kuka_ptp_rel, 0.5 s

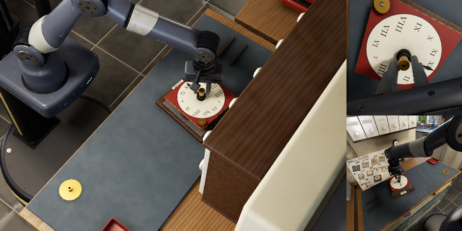R joints -23 44 63 0 73 80, 563 212 113, 0 0 -100, -84 -54 -1, 26. Torso joints 504. Base. Camera 991 -561 1478, -28 41 -87, 81 59 1

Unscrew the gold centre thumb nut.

PTP_REL {A1 -0.10, A2 0.18, A3 -0.36, A4 -0.23, A5 0.43, A6 18.34}
GRIP(12.8)
